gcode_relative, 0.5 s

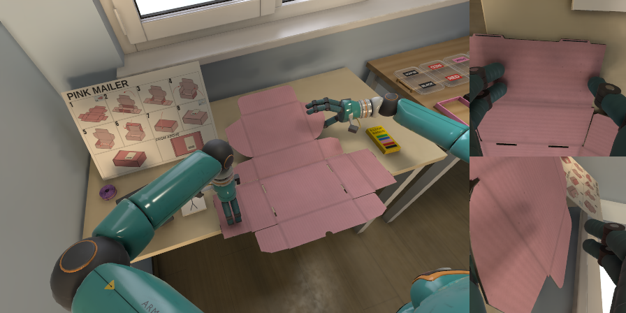R 691 -109 95, 33 93 -19, -14 24 96, 75, tips 0 -47 145, 12 45 147, -12 45 147. L 510 239 18, -1 -1 -100, 100 1 -1, 86, tips 0 52 146, 12 -52 146, -12 -52 146. Base. Camera 180 266 657, 61 -12 -78, -28 -96 -8

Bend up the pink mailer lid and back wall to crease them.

T1 G91 G1 X-24.0 Y2.5 Z24.6 A-4.1 B-12.7 C7.3 S75.1
T2 G91 G1 X-0.2 Y0.0 Z-0.3 A0.0 B0.0 C0.0 S84.8
